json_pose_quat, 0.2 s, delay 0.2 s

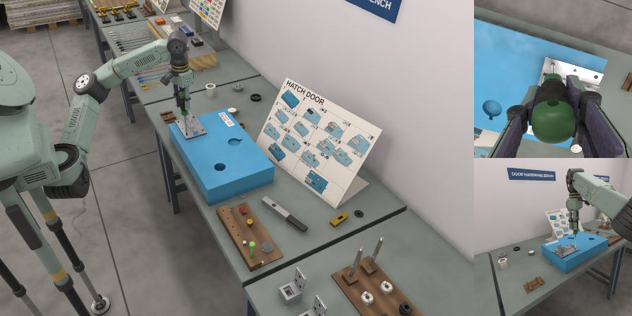R 701 185 255, -1 0 -100, -28 96 0, 30. Base. Camera 349 -979 1042, 33 67 -67, 89 -45 0
{"arm": {"position": [0.701, 0.185, 0.255], "rotation": [0.003, 0.140, -0.990, -0.001], "gripper": 0.030}, "base": [0.000, 0.000, 0.000]}

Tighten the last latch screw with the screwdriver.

{"arm": {"position": [0.698, 0.189, 0.254], "rotation": [0.001, 0.564, -0.826, 0.002], "gripper": 0.001}}
